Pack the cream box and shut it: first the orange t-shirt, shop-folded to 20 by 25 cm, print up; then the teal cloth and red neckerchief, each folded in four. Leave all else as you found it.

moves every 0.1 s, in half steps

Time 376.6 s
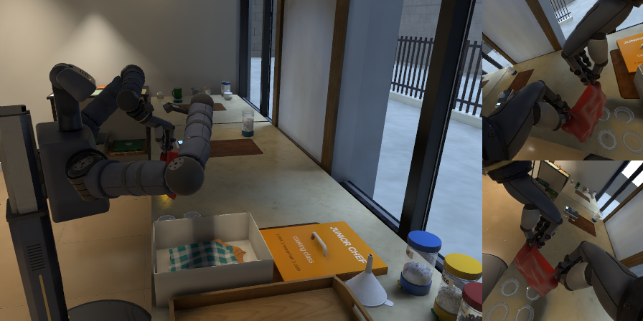C520 R458600554486599503489496599000t515537624i522550626m505549625r488547622l472549609e468581455 L437602563515598490427504432000t516465625i522451625m504451625r487453622l472451609e392547628

hold
hold
hold
hold
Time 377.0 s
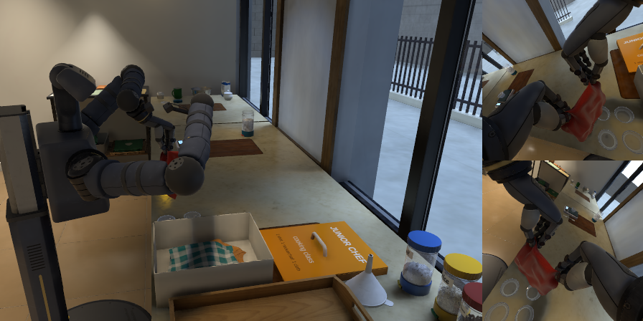C520 R458600554486599503489496599000t515537624i522550626m505549625r488547622l472549609e468581455 L437602563515598490427504432000t516465625i522451625m504451625r487453622l472451609e392547628

hold
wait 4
R500498500501500501500 L500496500500500503500
R500498500501500504500 L500490500501500504500
R501498499503500506500 L500484500504500507500e495486491
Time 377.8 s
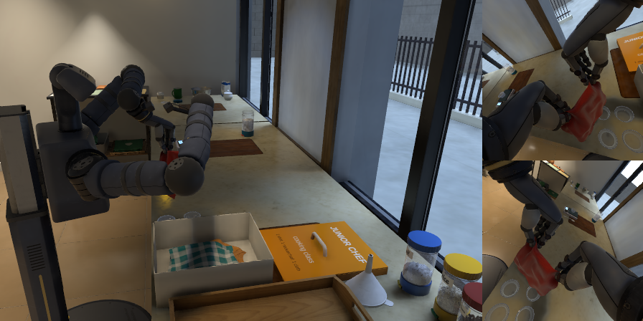C520 R458600554484599503489495599000t515537624i522550626m505549625r488547622l472549609e468581455 L437601563513599490427503432000t516465625i522451625m504451625r487453622l472451609e392547628

R501496499504500507500 L501480499504500507500e488478487
R501496499504500510500 L500476497504500510500e486478486
R501496499504500510500 L501474499505500511500e486480486
R501496501505500511500 L503472500505500511500e492484486
